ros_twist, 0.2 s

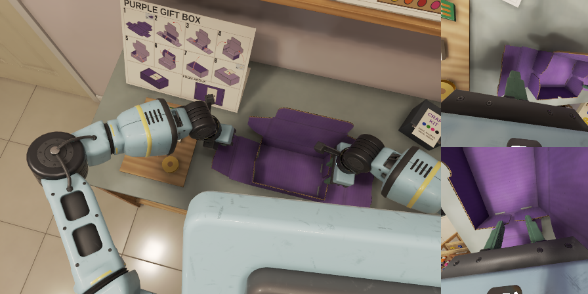R 515 -113 82, 0 4 -100, 100 5 0, 44. L 512 222 113, 16 -28 -95, 0 -96 28, 0. Base. Camera 214 151 977, 31 8 -95, 27 -96 0

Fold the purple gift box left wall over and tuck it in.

right_twist: {linear: {x: 0.000, y: 0.000, z: 0.000}, angular: {x: 0.00, y: 0.00, z: 0.00}}
right_gripper: {position: 0.046}
left_twist: {linear: {x: -0.057, y: 0.187, z: 0.003}, angular: {x: -0.14, y: 0.33, z: 0.01}}
left_gripper: {position: 0.000}
cmd_vel: {linear: {x: 0.000, y: 0.000}, angular: {z: 0.00}}
